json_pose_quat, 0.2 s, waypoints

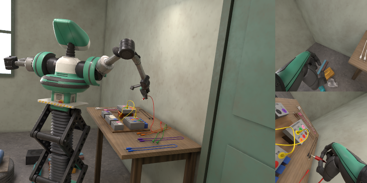R 350 -476 219, 40 -26 -88, 78 59 18, 0, tips 19 35 106, 20 56 108, 7 45 62, -10 43 56, -22 42 50. L 430 352 278, 7 -29 -95, -97 -25 0, 10, tips 18 -29 106, 18 -64 108, 6 -43 74, -10 -40 66, -21 -39 60. Base. Camera -1290 -940 545, 94 31 -16, 32 -94 9
{"right": {"position": [0.350, -0.476, 0.219], "rotation": [0.244, 0.451, 0.858, -0.022], "gripper": 0.000, "thumb": [0.019, 0.035, 0.106], "index": [0.020, 0.056, 0.108], "middle": [0.007, 0.045, 0.062], "ring": [-0.010, 0.043, 0.056], "little": [-0.022, 0.042, 0.050]}, "left": {"position": [0.430, 0.352, 0.278], "rotation": [0.093, 0.781, -0.606, 0.120], "gripper": 0.010, "thumb": [0.018, -0.029, 0.106], "index": [0.018, -0.064, 0.108], "middle": [0.006, -0.043, 0.074], "ring": [-0.010, -0.040, 0.066], "little": [-0.021, -0.039, 0.060]}, "base": [0.000, 0.000, 0.000]}

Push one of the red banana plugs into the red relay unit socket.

{"right": {"position": [0.335, -0.468, 0.214], "rotation": [0.314, 0.341, 0.885, -0.028], "thumb": [0.021, 0.054, 0.094], "index": [0.023, 0.038, 0.094], "ring": [-0.011, 0.043, 0.055]}, "left": {"thumb": [0.018, -0.029, 0.107], "middle": [0.006, -0.044, 0.074], "little": [-0.022, -0.039, 0.060]}}
